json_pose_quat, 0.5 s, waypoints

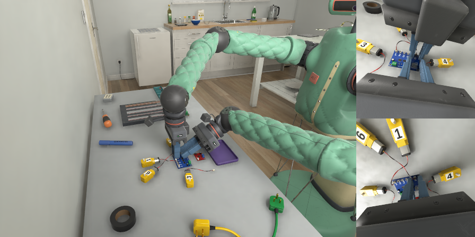R 841 273 21, 0 0 -100, 19 -98 0, 13. L 813 268 18, 84 16 -51, 19 -98 0, 23. Camera 886 915 507, -8 -88 -48, -99 10 -2
{"right": {"position": [0.841, 0.273, 0.021], "rotation": [0.001, 0.996, 0.093, 0.000], "gripper": 0.013}, "left": {"position": [0.813, 0.268, 0.018], "rotation": [0.045, -0.865, -0.082, -0.492], "gripper": 0.023}}

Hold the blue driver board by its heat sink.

{"right": {"position": [0.842, 0.273, 0.042], "rotation": [0.001, 0.996, 0.089, 0.000], "gripper": 0.030}, "left": {"position": [0.807, 0.267, 0.037], "rotation": [0.046, -0.867, -0.080, -0.489], "gripper": 0.030}}
